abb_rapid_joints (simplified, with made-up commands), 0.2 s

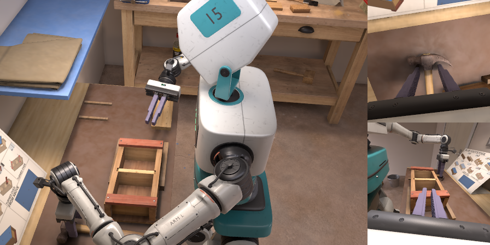R joints 86 104 -114 131 -21 42 -103, 302 -182 997, 24 93 -29, 97 -25 0, 14. L joints 72 42 -74 94 79 -90 47, 499 204 884, 2 -8 -100, -2 -100 8, 54. Torso joints 369. Base. Camera 201 921 1974, -1 -75 -66, -100 -4 6
T_ROB_R: MoveAbsJ [85.7,103.8,-113.9,131.3,-20.8,42.4,-103.1], v10, fine, tool0;
T_ROB_R: g_MoveTo 13.7;
T_ROB_L: MoveAbsJ [71.6,42.4,-73.6,93.6,78.9,-90.2,47.4], v10, fine, tool0;
T_ROB_L: g_MoveTo 53.9;
Set_torso [369.0];
Set_base [0.0,0.0,0.0];

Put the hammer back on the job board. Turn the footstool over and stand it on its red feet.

T_ROB_L: MoveAbsJ [74.8,43.3,-71.1,95.6,81.7,-94.2,47.5], v300, fine, tool0;
Set_base [-0.1,0.0,0.0];
